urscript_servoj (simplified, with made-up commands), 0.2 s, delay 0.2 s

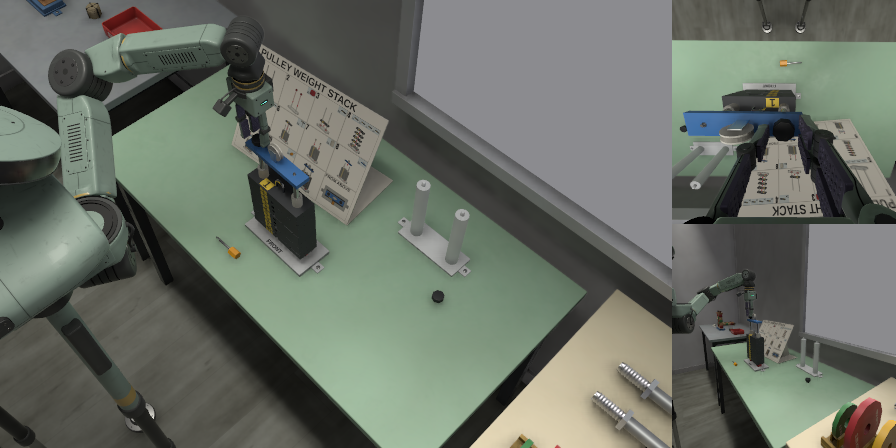R joints -62 115 64 106 57 106 126, 628 7 349, 0 0 -100, 0 100 0, 37. Torso joints 614. Base. Camera 82 -828 1418, 39 42 -82, 72 -69 -1
servoj([-1.0820, 2.0103, 1.1130, 1.8445, 1.0035, 1.8424, 2.1930])
rq_move(177)
set_torso([0.614])
set_base([0.000, 0.000, 0.0000])

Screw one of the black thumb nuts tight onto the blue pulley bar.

servoj([-1.1108, 2.0602, 1.1303, 1.8287, 0.9692, 1.8169, 1.3042])
set_torso([0.612])
set_base([0.000, 0.000, 0.0002])
